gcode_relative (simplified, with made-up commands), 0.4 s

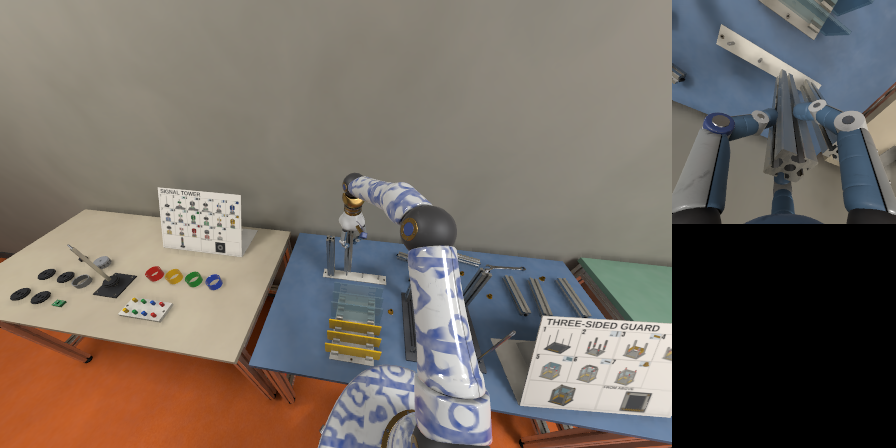R 614 205 229, 0 1 -100, 0 100 1, 22, tips 0 -15 143, 20 9 145, -20 8 145. Base. Camera 23 165 854, 73 12 -67, 16 -99 0

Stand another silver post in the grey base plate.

G91 G1 X-6.7 Y-6.1 Z17.5 A0.0 B0.0 C0.0 S7.5
M100 (middle) 1.3 1.5 0.1
